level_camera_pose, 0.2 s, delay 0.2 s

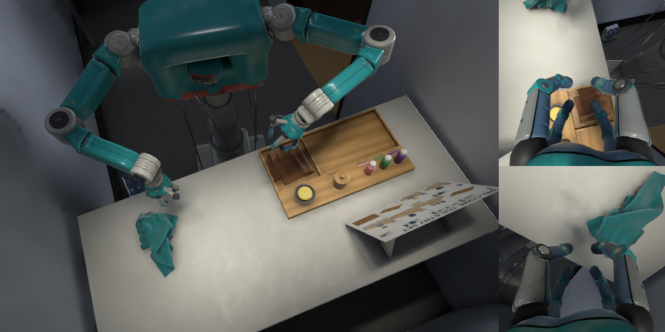R -368 1176 471, 0 100 -1, -99 0 -17, 39, tips 0 -26 123, 27 0 123, 0 26 123, -26 0 123. L 25 1053 601, -55 83 -8, -69 -40 61, 40, tips 0 27 123, 27 0 123, 0 -26 123, -26 0 123. Base. Camera 1355, -6 90 44, 100 6 0
R408794368500600499401500483039t500500500i500500500m500500500r500500500 L506763400445583492431460561040t500500500i500500500m500500500r500500500 B500500500

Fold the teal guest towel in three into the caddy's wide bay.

R402797363500600498411500454039t500500499i499500500 L508760401431571489439450562040r499500500
